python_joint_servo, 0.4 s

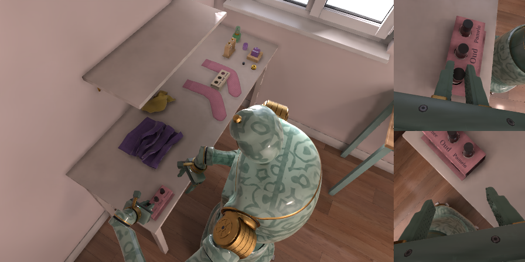R joints 12 -3 -47 131 51 -134 49, 331 34 106, 33 36 -87, 74 -67 1, 77. L joints 51 52 -59 99 -104 79 90, 439 175 72, -10 -63 -77, -99 16 -1, 17. Torso joints 313. Base. Camera 124 449 1226, 20 -52 -83, -92 -38 2
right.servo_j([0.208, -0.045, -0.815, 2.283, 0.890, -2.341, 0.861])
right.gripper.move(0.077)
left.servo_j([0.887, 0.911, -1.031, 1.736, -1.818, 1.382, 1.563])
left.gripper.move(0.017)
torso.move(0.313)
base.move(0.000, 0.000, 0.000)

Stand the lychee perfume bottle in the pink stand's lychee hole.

left.servo_j([0.873, 0.903, -1.035, 1.715, -1.818, 1.369, 1.547])
left.gripper.move(0.010)
